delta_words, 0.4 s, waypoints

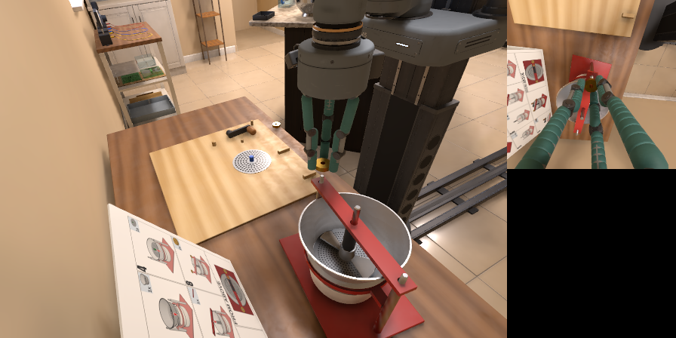R 104 311 395, 0 100 -1, 26 1 97, 27. Camera 533, -5 63 77, 100 7 0

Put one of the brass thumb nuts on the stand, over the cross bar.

R down 16 close 8
